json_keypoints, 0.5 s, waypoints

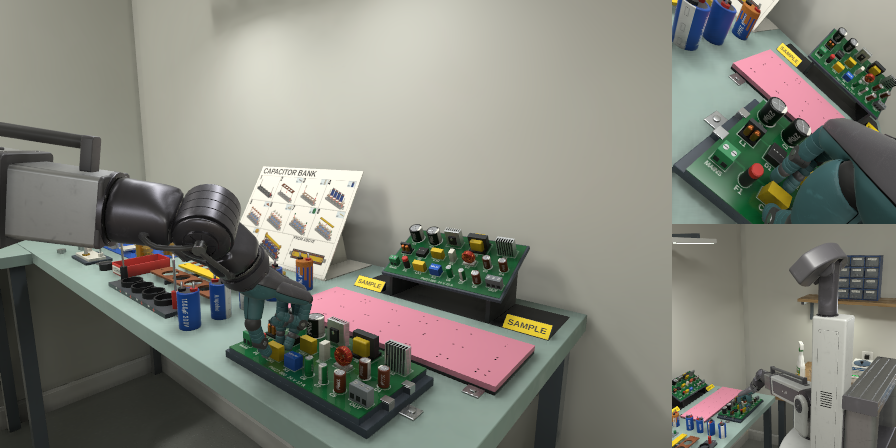R 609 -263 29, 1 1 -100, 99 17 1, 19, tips 15 31 122, 24 65 123, 6 65 123, -7 28 67, -17 31 57. Base. Camera 302 -753 312, 64 74 -18, 76 -65 0
{"arm": {"points": [607.9, -264.0, 149.1, 589.7, -265.9, 28.9, 628.0, -259.2, 29.3], "thumb": [15.3, 30.9, 121.6], "index": [23.6, 65.0, 123.2], "middle": [6.4, 64.7, 122.7], "ring": [-7.5, 28.4, 66.9], "little": [-16.8, 30.8, 57.3]}, "base": [0.0, 0.0, 0.000]}

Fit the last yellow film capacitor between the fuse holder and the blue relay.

{"arm": {"points": [608.6, -263.6, 202.4, 584.0, -263.5, 82.1, 635.9, -261.2, 82.7], "thumb": [15.2, 22.7, 121.6], "index": [23.6, 71.9, 122.8], "middle": [6.4, 72.0, 122.7], "ring": [-8.3, 31.0, 76.6], "little": [-18.0, 31.8, 69.4]}}
